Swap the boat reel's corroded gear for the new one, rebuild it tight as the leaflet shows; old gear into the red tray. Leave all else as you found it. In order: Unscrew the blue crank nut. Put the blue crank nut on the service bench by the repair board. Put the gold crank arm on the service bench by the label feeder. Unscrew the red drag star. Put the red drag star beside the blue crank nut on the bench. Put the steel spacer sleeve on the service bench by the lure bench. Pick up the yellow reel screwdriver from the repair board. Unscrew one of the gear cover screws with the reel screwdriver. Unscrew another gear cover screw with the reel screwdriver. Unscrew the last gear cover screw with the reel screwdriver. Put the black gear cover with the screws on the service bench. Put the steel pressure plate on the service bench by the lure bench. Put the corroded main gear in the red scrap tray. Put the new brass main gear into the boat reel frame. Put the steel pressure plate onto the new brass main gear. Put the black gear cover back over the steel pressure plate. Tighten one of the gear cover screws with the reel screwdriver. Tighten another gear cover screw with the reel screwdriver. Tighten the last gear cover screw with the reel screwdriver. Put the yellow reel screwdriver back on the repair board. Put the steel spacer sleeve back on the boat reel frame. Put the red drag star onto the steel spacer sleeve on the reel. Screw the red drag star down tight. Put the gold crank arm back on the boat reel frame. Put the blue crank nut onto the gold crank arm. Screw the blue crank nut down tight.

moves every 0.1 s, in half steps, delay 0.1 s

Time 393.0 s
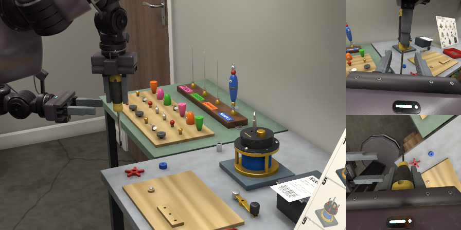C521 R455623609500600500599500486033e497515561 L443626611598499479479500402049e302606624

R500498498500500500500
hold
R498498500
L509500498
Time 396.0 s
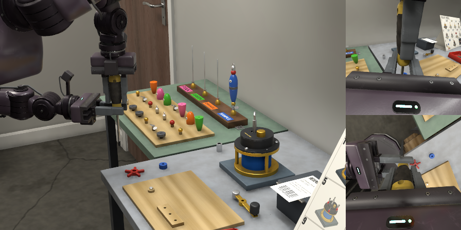C521 R455623609499600500599501489033e497515561 L461627608598500479479500402024e317615621

hold
hold
hold
R498490500
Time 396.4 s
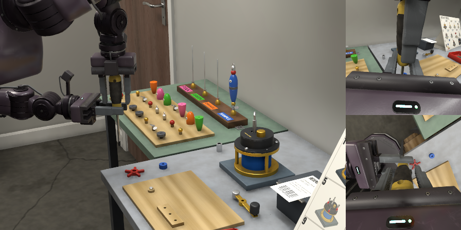C521 R455623609499600500599501490050e497515561 L461627608598500479479500402024e317615621

R498478500
R498458502
R498434502500502500500
R499420506500504498500e484460468 L496498497494500501500
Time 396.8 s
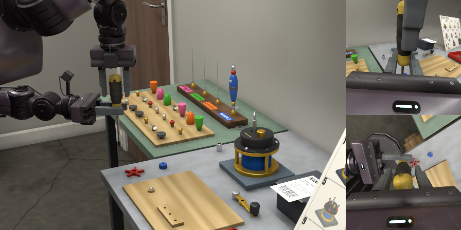C521 R455614609499600500599501489050e496511556 L461627608598500479479500402024e317615621

R501420515500510498500e480460478 L496498497481500502500
R502434521498512500500 L498498500462500507500
R502456521498512500500 L500500502439500513500
R501478515500508500500 L500500500419500517500
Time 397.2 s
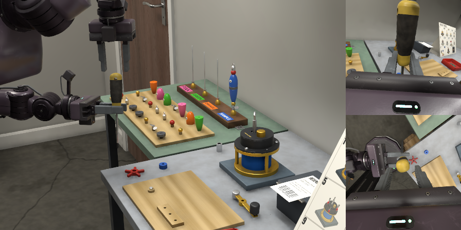C521 R456600613500600500598500481050e492505553 L461627608598499479480471407024e318615617

R501492506500504500500 L498498498413500518500
L496498497411500518500
L498498498411498519500
L498498498413500520500
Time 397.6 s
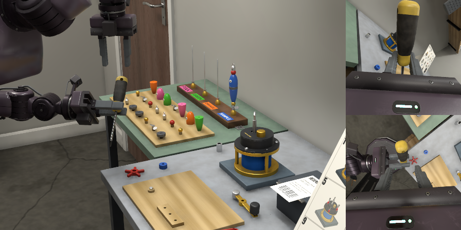C521 R457599614500600500598500479050e492504553 L461627608598500480489417446024e319615608

L498498500415500516500
R498506502 L498498500430500513500
R498518508 L498500500451500509500
R501540516 L498498500473500505500
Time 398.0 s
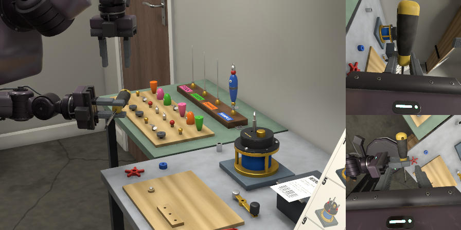C521 R457601615500600500598500480050e492505555 L461627608598500480499400495024e321614601

R504566523 L498500500489500502500
R502582523e506532552
R499586514 L498498500500500500500
R499578506
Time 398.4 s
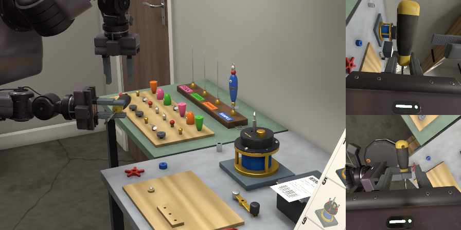C521 R458618619500600499598500480050e494512566 L461627608598500480500400500024e321614600

R498568500
R496550497
R498530498
R498512500
